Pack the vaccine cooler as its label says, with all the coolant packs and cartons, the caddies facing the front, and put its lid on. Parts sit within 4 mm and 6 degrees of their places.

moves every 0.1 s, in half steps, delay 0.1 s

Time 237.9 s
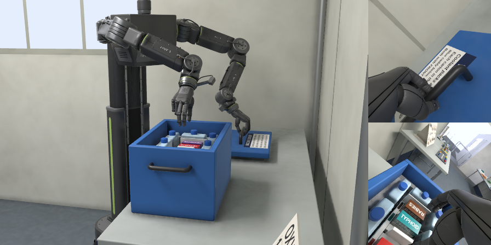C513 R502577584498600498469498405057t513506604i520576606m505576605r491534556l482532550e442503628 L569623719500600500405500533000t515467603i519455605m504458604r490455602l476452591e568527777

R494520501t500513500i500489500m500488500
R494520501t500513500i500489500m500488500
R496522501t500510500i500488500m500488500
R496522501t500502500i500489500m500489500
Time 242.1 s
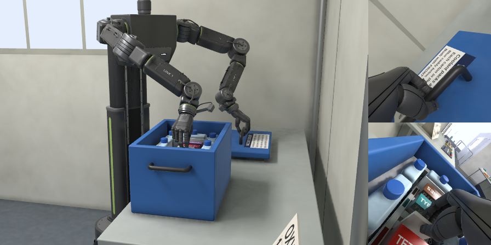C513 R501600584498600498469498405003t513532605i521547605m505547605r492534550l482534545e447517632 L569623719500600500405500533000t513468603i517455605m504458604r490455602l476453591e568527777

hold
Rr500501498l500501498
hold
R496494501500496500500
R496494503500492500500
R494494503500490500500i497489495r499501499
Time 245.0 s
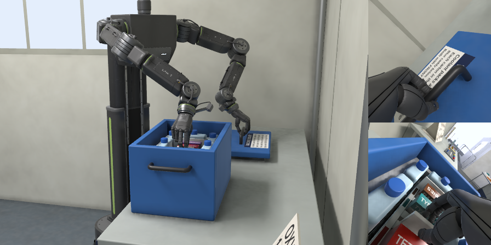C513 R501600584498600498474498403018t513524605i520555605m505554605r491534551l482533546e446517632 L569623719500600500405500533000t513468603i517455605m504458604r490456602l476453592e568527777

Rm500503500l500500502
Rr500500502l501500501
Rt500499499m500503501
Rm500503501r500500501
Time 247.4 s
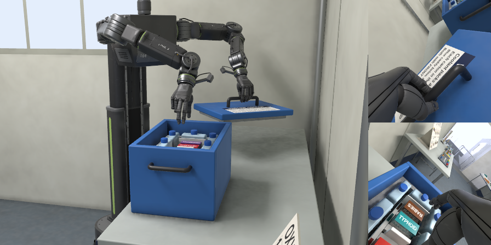C513 R501574584498600498474498403081t513490603i520589604m506589605r492533556l482532550e440500628 L567580717498600501470498595000t512467603i517455605m504457604r490455602l476453592e562506807

L488426490500548502500
L488426488502548500500
L487426486502548500500
L485426485502548500500
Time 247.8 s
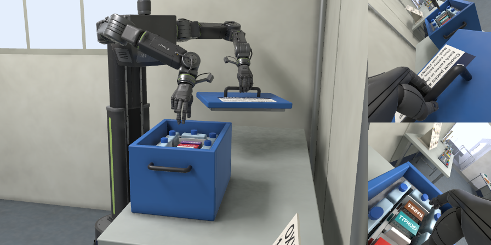C513 R501574584498600498474498403081t513490603i520589604m506589605r492533556l482532550e440500628 L566569715498600502498498600000t512467603i517455605m504457604r490455602l476453592e561504809

L483428485502548502500r500505498l502503499
L483430483502548502500
L480430479500548500500
L478432478500548500500
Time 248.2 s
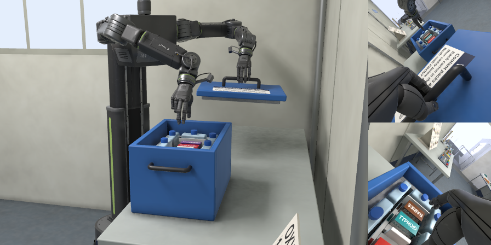C513 R501574584498600498474498403081t513490603i520589604m506589605r492533556l482532550e440500628 L563557713498600504527497596000t512467603i517455605m504457604r489456602l476453592e563501806

L475434476502548500500
L472436473502548500500
L472440469502548500500
L467444464502548500500
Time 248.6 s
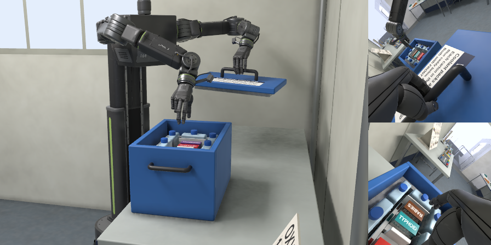C513 R501574584498600498474498403081t513490603i520589604m506589605r492533556l482532550e440500628 L559546707500600505557496582000t512467603i517455605m504457604r489456602l476453592e567497797

L464450460502546500500
L459458457500546500500e515470420
L457464455500546500500e511466419
L456472451500548500500e508470413
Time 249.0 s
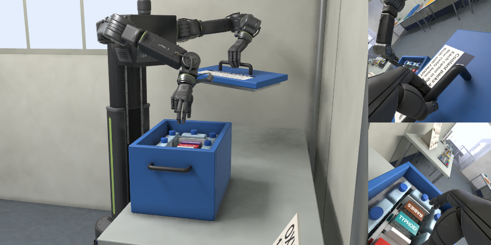C513 R501574584498600498474498403081t513490603i520589604m506589605r492533556l482532550e440500628 L554540701501600505575496566000t512467603i517455605m504457604r489456602l476453592e569493788

L454482452502546500500e505480409
L457498453502546500500e503494408
L459516457500546500500e500500414
L467536467500548498500
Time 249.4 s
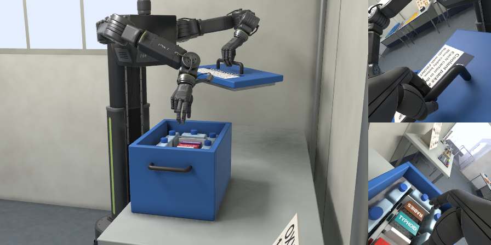C513 R501574584498600498474498403081t513490603i520589604m506589605r492533556l482532550e440500628 L547539691503600506592495539000t512467603i517455605m504457604r489456602l476453592e571490769

L475548476500548498500
L483556487500546498500t499477489i499518491r501505498l501502499e494516438
L489556494500544500500e493512440
L494548499500538500500e491500453
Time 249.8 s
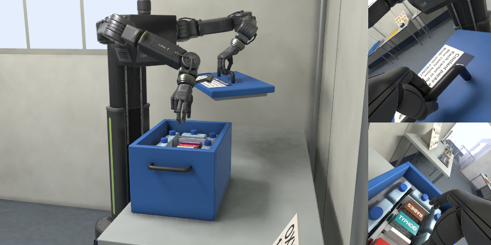C513 R501574584498600498474498403081t513490603i520589604m506589605r492533556l482532550e440500628 L544548688505600505599495514000t512468603i517456605m504457604r489456602l476453591e570492760

L494534501500530498500e493502461
L496518501500518498500i498516492r502506497e495504474
R496496503 Le497504486
hold
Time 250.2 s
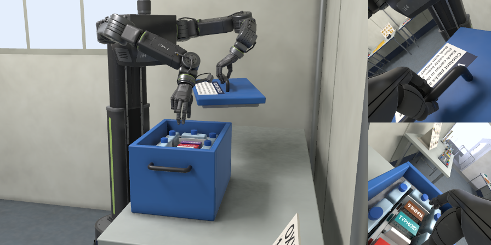C513 R501574584498600498474498403081t513490603i520589604m506589605r492533556l482532550e440500628 L543555687506600505600495497000t512468604i518456605m504458604r490456602l476452591e569493754

hold
Lm500501500r500505498
hold
hold
B502498498
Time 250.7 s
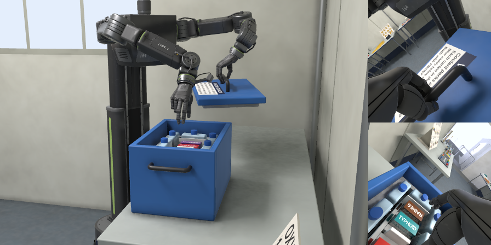C513 R501574584498600498474498403081t513490603i520589604m506589605r492533556l482532550e440500628 L543555687506600505600495497000t512468604i518456605m504457605r489456602l476453591e569493754

B508493492
B517485484
B526477475
Lt500476488m500502499r501506497 B534471468
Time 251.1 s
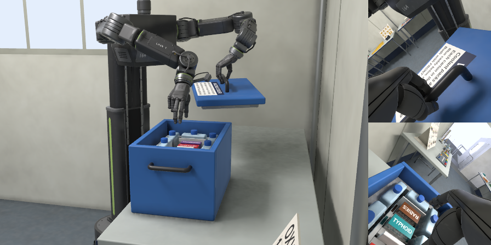C513 R496573577497600498471497404081t513490603i520589604m506589605r492533556l482532550e435500619 L542555679506600504600495494000t512468604i518456605m504457605r489456602l476453591e569493739

B540465462
B544461457
L495490505 B547458454
B548457453
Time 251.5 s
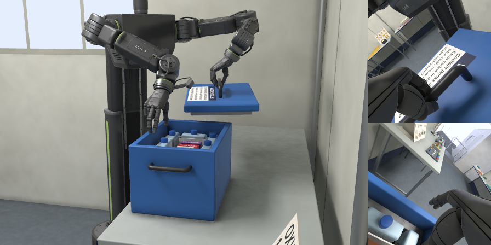C513 R478574551497600499461498408081t513490603i520589604m506589605r492533556l482532550e423500603 L534555648506600504599495484000t512468603i518456605m503458605r489456602l476453591e568493710

B547458454
B544460457
B539464461
B534470467
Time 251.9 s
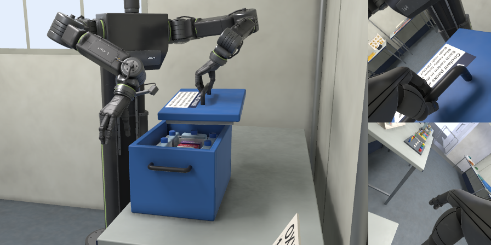C513 R449574521497600499449498414081t513490603i520589604m506589605r492533556l482532550e402500580 L518555610507600503595495471000t512468603i518456605m503458605r489456602l476453591e561493667

B527477474
B519484482
R503494507498500500500 B509491491
hold
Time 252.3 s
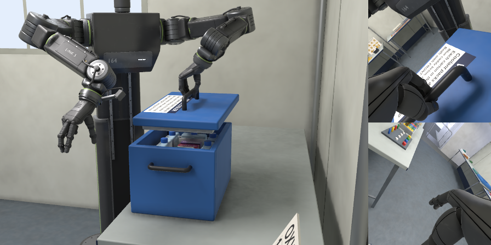C513 R430574505498600500442498418081t513490603i520589604m506589605r492533556l482532550e388499568 L505555588507600503593494463000t512468603i518456605m503458605r489457602l476453591e554493642

hold
hold
hold
hold
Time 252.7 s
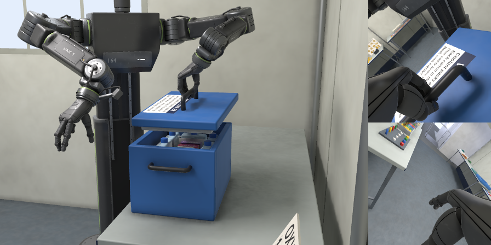C513 R429573506497600499442497419081t513490603i520589604m506589605r492533556l482532550e387500568 L505554588507600502593494463000t512468603i518456605m503458605r489456602l476453591e553493641

hold
hold
hold
R499496506
